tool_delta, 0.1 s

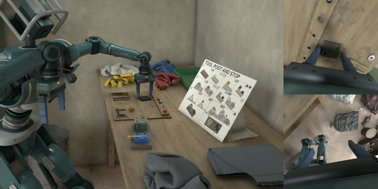R -290 460 1147, 0 100 0, -25 0 -97, 110. L 19 679 1987, 0 100 0, -91 0 -41, 66. Base. Camera 1519, 0 32 95, 100 0 0

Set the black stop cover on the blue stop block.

L500500503 B500500500
